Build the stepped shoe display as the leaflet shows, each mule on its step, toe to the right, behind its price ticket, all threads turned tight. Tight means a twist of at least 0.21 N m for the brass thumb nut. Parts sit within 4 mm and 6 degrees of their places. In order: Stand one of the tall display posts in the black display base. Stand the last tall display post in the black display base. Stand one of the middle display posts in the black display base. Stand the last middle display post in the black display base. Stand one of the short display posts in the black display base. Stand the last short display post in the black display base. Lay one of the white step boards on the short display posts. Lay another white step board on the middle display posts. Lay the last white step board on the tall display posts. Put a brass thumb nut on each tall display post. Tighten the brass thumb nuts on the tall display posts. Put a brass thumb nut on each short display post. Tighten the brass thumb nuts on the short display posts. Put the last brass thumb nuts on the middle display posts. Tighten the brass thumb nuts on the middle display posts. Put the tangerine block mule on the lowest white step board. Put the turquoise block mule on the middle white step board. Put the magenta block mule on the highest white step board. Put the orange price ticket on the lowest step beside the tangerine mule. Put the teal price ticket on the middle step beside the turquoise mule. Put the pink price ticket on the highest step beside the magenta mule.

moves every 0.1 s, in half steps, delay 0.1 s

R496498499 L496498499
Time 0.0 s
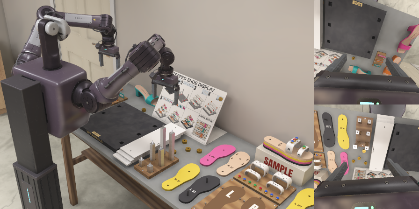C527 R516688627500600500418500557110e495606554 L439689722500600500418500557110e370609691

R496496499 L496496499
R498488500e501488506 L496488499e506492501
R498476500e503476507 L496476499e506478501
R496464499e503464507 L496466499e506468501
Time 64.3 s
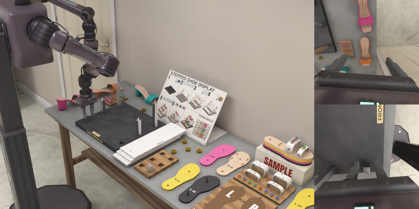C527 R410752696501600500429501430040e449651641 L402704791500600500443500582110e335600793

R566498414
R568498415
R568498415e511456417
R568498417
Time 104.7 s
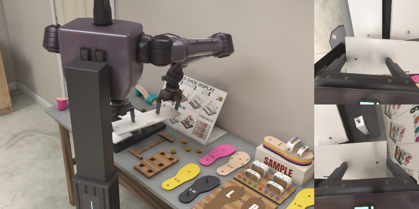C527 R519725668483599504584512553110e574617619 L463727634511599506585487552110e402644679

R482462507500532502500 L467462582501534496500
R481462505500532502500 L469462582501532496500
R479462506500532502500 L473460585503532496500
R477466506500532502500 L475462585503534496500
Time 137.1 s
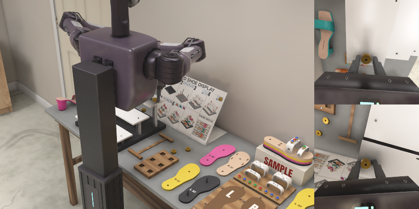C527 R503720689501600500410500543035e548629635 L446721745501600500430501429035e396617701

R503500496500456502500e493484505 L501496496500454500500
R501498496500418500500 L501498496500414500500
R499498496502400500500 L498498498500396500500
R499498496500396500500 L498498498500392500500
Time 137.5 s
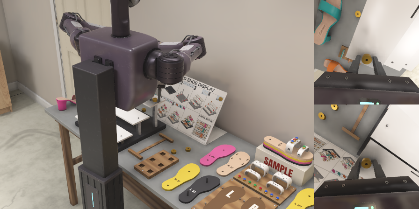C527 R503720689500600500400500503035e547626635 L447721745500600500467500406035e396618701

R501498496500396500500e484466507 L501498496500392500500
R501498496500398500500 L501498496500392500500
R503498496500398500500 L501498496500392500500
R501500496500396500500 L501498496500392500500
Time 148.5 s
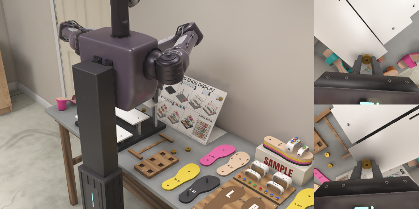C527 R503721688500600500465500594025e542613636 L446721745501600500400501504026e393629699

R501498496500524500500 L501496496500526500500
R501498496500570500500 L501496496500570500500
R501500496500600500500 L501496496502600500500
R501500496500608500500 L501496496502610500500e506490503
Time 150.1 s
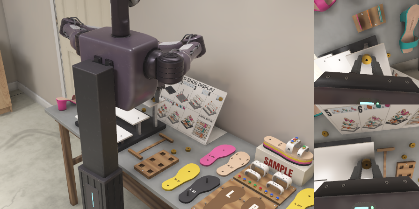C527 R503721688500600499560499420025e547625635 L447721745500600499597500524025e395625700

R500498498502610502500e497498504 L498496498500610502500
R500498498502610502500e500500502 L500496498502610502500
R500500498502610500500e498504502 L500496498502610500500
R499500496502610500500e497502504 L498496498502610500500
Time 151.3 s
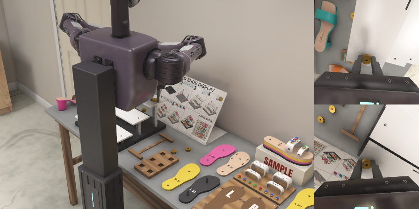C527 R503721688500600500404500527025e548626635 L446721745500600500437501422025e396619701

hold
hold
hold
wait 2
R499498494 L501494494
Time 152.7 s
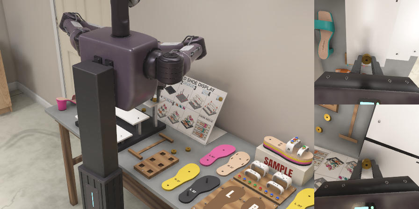C527 R503721688500600500407500536025e548627635 L447721745500600501430501429025e396618701

hold
L501496496
hold
hold
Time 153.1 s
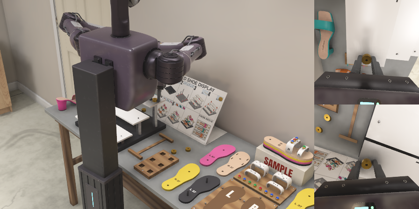C527 R503721688500600500407500536035e548627635 L447721745500600501430501429027e396618701

hold
hold
R501500496502492498500 L499498496500492500500
R501498496502456500500 L499498496500456500500
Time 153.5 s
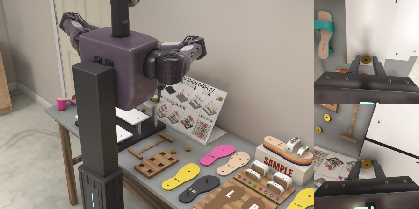C527 R503721688500600500407500536035e548627635 L447721745500600501430501428035e396618701

R501498496500418500500 L501498496500418500500
R501498496500402500500 L500498498500400500500
R501498496500400500500e485472505 L498498498500398500500e506502503
R501498496500398500500 L499498496500398500500
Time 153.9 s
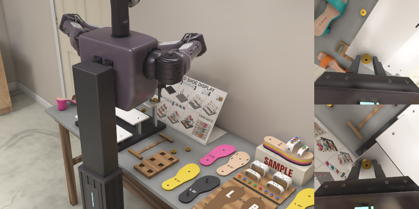C527 R503721688500600500403500476035e547623635 L447721745500600500484500401035e395620700

R500498498500398500500 L501496496500396500500
R500498498500398500500e479470506 L501496496500396500500
R501498496502398500500 L501498496500396500500
R501498496502398500500e491492503 L501498496500396500500
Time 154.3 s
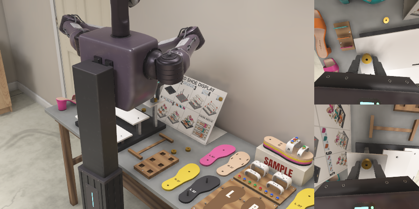C527 R503721688500600500448500415035e544616636 L447721745500600500559500419035e395621700

R501498496500398500500e493506503 L501498496500396500500
R501498496500400500500e493508503 L500498498500398500500
R501498496500398500500e498508502 L500498498500398500500
R501498496500398500500e493506503 L501498496500396500500
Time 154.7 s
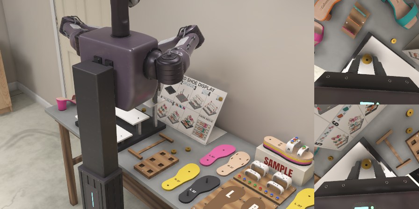C527 R503721688500600499522500403035e544615636 L447721745500600499599500484035e395623700

R501498496502398500500e491498503 L499498496500396500500
R501498496502398500500e491496503 L499498496500398500500
R501498496500398500500e493502503 L501496496500396500500
R500498498500398500500e493504503 L501498496500396500500
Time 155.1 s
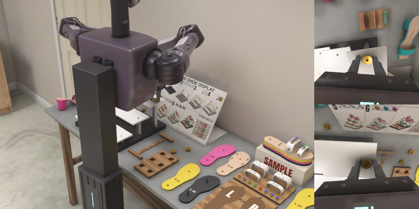C527 R503721688500600500584500446035e543614636 L446721745500600499581500559035e394625700

R500500498500398500500e493504503 L500498498500398500500
R501498496500398500500e498506502 L500498498500396500500
R499498496500398500500e498506502 L501498496500396500500
R501498496500398500500e498504502 L501498496500398500500
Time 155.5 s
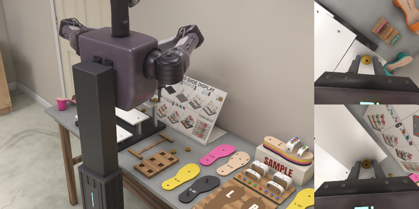C527 R503721688500600499598500521035e543615636 L447721745500600500515500599035e394626700

R501498496500398500500e498506502 L501496496500398500500
R501500496500398500500 L501496496498396500500
R501500496500398500500e491496503 L501498496498396500500
R500498498500398500500e498506502 L500498498500396500500
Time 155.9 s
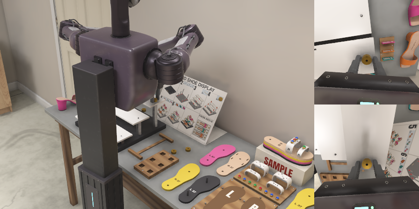C527 R503721688501600500555500584035e543614636 L447721745501600499440501580035e393627699

R501498496500398502500e498508502 L501498496500396500500
R501498496500398500500e496498501 L501498496500398500500
R501498496500404500500 L501498496500404500500
R500498498500440500500 L501498496500440500500
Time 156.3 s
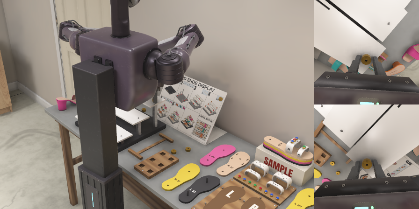C527 R503721688501600500481500598035e543614636 L447721745500600500401500515035e393629699

R500498498 L499498496500480500500
hold
R501500496500500500479 L500498498500500500479
hold
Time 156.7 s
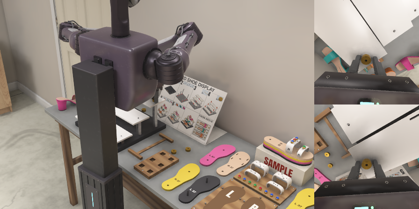C527 R503721688501600500464500593035e542612636 L447721745501600500400501498035e393629699

R501498496
hold
hold
L501496496
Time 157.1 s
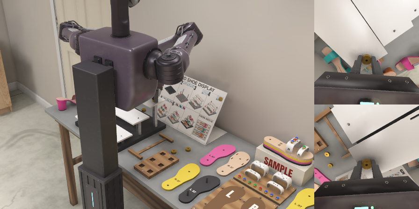C527 R503721688501600500464500593025e542612636 L447721745501600500400501498025e393629699

R501498496500508500500 L501496496500508500500
R501498496500548500500 L501496496502548500500
R501498496502588500500 L501496496502588500500
R501498496502606500500 L501496496500606500500e509490506
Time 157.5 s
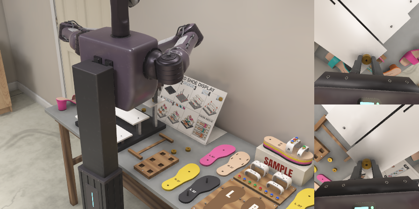C527 R503721688501600500488500599025e542614636 L447721745500600500403500523025e393629699

R501498496500610500500 L501496496500610500500
R501498496500610500500 L501496496500610500500
R501498496502610500500 L501496496500610500500
R501498496502610500500 L501496496500610500500
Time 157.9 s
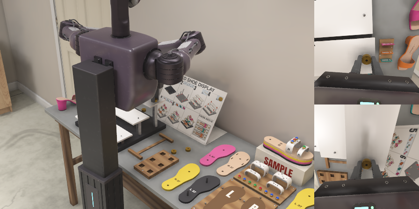C527 R503721688501600500566500575025e546621636 L447721745500600500451500587025e393628699

R501498496500610500500e498514502 L501496496500610500500e511490504
R501498496500610500500e494502501 L501496496500610500500
R499498496500610500500e496506499 L499496496500610500500
R499498496500610500500e493504505 L499496494500610500500
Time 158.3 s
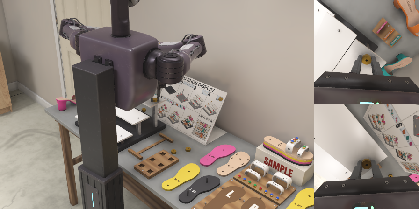C527 R503721688500600499600500502025e547625635 L447721745500600500532500595025e394626700

R499498496500610500500e494498501 L499496494500610500500
R499498496500610500500e493500503 L501496496498610500500
R501498496500610500500e493498505 L501496496498610500500
R501498496500610500500e496506501 L499496496500610500500
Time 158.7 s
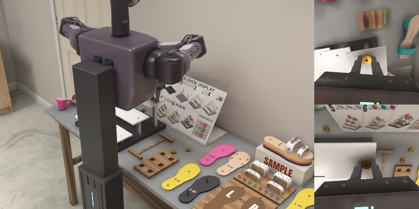C527 R503721688500600499568500427025e547625635 L447721745500600500592500540025e394624700

R501498496500610500500e496504501 L499496496500610500500
R501498496500610500500e493496503 L499496496500610500500
R501498496500610500500e496504501 L501496496500610500500
R499498496500610500500e496508501 L501496496500610500500
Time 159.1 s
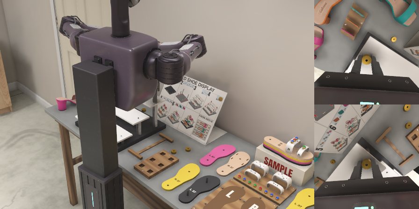C527 R503721688500600500492500400025e548625635 L447721745500600500591500459025e395623700

R501498496500610500500e493500505 L501496496500610500500
R501498496500610500500e493498503 L501496496500610500500
R501498496500610500500e493502505 L501496496500610500500
R501498496500610500500e493502505 L501496496500610500500
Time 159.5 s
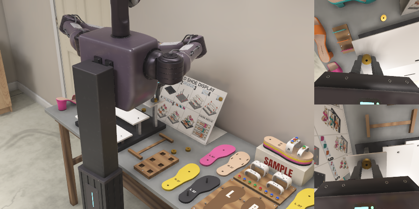C527 R503721688500600500420500440025e548625635 L447721745500600500530500405025e395621700

R501498496500610500500e496506499 L501496496500610500500
R499498496500610500500 L499496496500612500500
R501498496500604500500 L499496496500604500500
R501498496500564500500 L501496496500562500500
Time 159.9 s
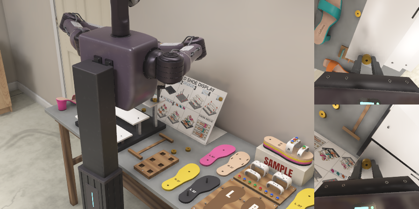C527 R503721688500600500402500518025e548627635 L447721745500600500449501414025e396619701

L501496496500522500500
hold
hold
R501498496500500500510 L499496496500498500510
hold
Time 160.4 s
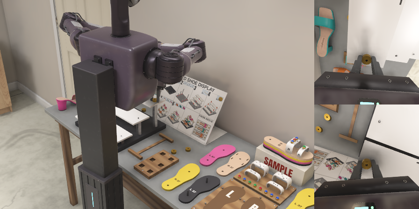C527 R503721688500600500407500536025e548630634 L447721745500600501434500425025e396618701

hold
L501496496
hold
hold
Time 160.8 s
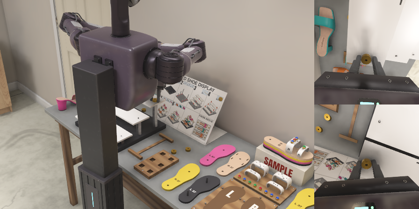C527 R503721688500600500407500536035e548630634 L447721745500600501435501424035e396618701

R501498496500494500500 L501498496500494500500
R499498496500456500500e493484503 L499498496500464500500
R499498496502418500500 L498498498500430500500
R500498498502400500500 L499498496500414500500
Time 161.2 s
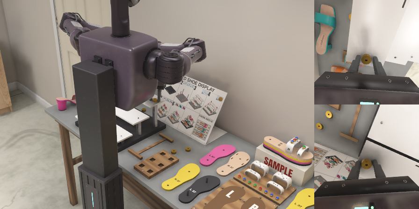C527 R503721688500600500403500523035e548629635 L447721745500600500444500417035e396619701

R501498496500398500500e487470506 L501498496500412500500
R501498496500396500500 L501498496500412500500
R501498496500396500500 L500498498500412500500
R499498496500398500500e479472506 L501498496500414500500
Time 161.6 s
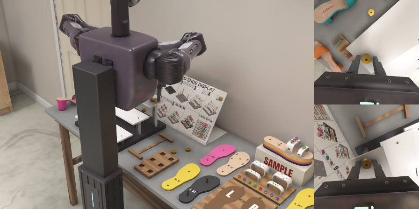C527 R503721688500600500415500448035e547622635 L447721745500600500507500400035e395621700

R500498498500398500500 L501498496500414500500e508500503
R501498496500396500500e483480505 L499498496500412500500
R501498496500396500500e491492503 L500496498500412500500
R501500494500398500500e491498503 L501498496500412500500
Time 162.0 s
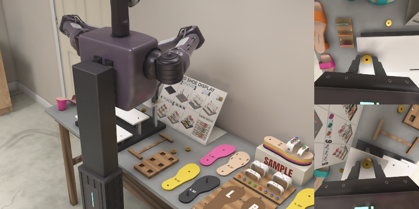C527 R503721688500600500476500403035e544616636 L447721745500600500567500426035e395621700

R501498496500398500500e493502503 L501498496500412500500
R500498498500398500500e493502503 L501498496500412500500
R500498498500396500500e493504503 L499498496500412500500
R501498496500396500500e498506502 L498498498500412500500
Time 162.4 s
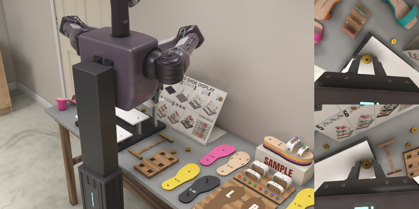C527 R503721688500600499552499415035e543615636 L447721745500600499599500484035e395623700

R499498496502396500500e496502501 L499498496500412500500
R501498496502398500500e496500501 L501498496500412500500
R501498496500398500500e493504503 L501496496500412500500
R501498496500396500500e493504503 L500496498500412500500
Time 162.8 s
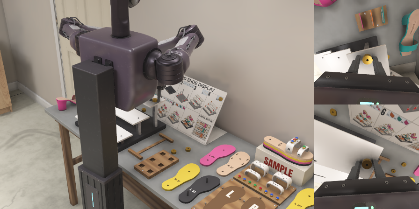C527 R503721688500600500597500477035e543615636 L446721745500600499587500549035e394625700

R500500498500396500500e493506503 L500498498500412500500
R500498498500396500500e498506502 L501498496500412500500
R501498496500398500500e498504502 L501498496500414502500
R501498496500398500500e498506502 L501498496500412500500
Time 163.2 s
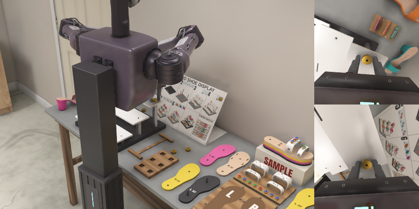C527 R503721688500600500585500552035e543615636 L447721745500600500538500593035e394626700

R501498496500396500500 L503498496500412500500
R501498496500396500500e491496503 L501498496500412500500
R501498496500396500500e498506502 L501498496500412500500
R501500496500398500500 L499498496500412500500
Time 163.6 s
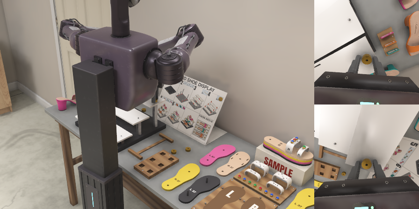C527 R503721688501600500523500597035e543614636 L447721745500600500472500596035e394627700

R500498498500404500500 L500496498500418500500
R500498498500440500500 L499498496500450500500
R501498496500480500500 L501498496
L503498496500498498500
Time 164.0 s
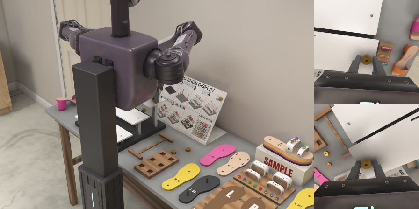C527 R503721688501600500460500591035e541611636 L446721745500600500426500567035e393628699

R501498496500500500479 L503498496500500500479
hold
L500498498500500500500
hold
